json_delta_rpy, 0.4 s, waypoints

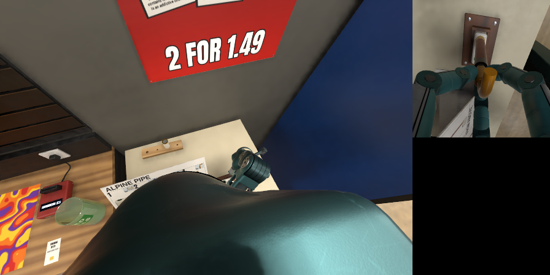R 225 -234 205, -2 2 -100, -90 43 2, 9, tips 0 -14 152, 12 7 152, -10 6 151. Base. Camera 91 -24 856, 46 -19 -87, -38 -93 0

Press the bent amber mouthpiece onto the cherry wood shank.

{"arm": {"position": {"x": 0.2, "y": -0.3, "z": -5.3}, "rotation": {"roll": 0.1, "pitch": 0.1, "yaw": 0.0}, "grip": 0.17, "thumb": {"thumb_x": 0.0, "thumb_y": 28.0, "thumb_z": -19.0}, "index": {"index_x": -35.0, "index_y": -18.0, "index_z": -30.0}, "middle": {"middle_x": 29.0, "middle_y": -16.0, "middle_z": -23.0}}}
